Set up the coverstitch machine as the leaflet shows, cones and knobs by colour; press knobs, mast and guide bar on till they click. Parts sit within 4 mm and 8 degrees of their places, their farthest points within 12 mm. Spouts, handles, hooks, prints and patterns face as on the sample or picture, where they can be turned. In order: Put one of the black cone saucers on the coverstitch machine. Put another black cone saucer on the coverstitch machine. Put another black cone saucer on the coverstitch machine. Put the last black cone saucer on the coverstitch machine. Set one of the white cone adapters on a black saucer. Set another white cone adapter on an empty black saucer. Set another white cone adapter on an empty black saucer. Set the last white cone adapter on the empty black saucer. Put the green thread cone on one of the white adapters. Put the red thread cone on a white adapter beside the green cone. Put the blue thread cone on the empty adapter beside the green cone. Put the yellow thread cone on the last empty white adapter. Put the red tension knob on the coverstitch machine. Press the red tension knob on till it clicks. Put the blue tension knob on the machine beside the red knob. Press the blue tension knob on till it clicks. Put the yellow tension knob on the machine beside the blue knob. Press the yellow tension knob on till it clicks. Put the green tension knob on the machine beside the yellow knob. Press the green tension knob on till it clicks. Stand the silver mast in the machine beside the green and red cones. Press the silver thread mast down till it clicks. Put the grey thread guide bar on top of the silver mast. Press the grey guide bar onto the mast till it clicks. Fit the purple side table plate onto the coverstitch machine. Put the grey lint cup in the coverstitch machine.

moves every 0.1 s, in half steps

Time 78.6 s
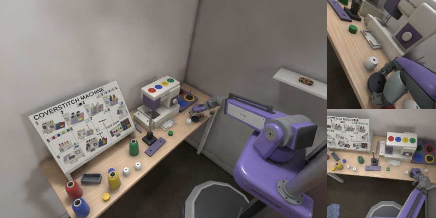C542 R575721479501600500406501534052t515512622i524578623m506580623r492529569l484530560e608660451

hold
Rt499510498r500500496l500501498
R501496502
R499480506
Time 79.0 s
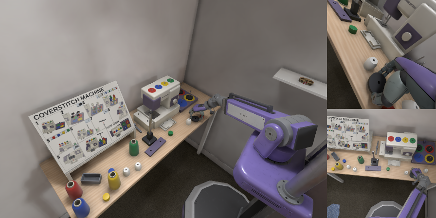C542 R575720479501600500406501534052t515512622i524578623m506580623r492528566l483531557e608660451

R493460513
R482442532r500501498
R471430553
R462426571
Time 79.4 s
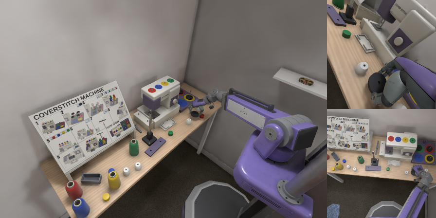C542 R572710485501600500406501534052t514512622i524578623m506580623r492529565l483531557e605652456

R457428577
R455432581
R453436583
R453440585
